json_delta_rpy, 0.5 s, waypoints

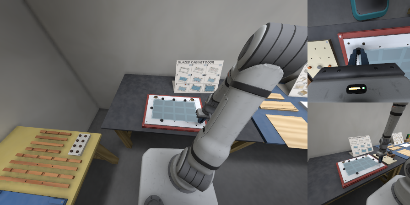R 374 -178 76, 0 0 -100, 7 100 0, 12. Base. Camera 0 152 738, 63 2 -78, 3 -100 0

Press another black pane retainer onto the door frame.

{"arm": {"position": {"x": 10.6, "y": 120.3, "z": -1.3}, "rotation": {"roll": 0.0, "pitch": 0.5, "yaw": 0.0}, "grip": 0.00}, "base": {"forward": -0.1, "left": 0.0, "turn_left": 0.0}}
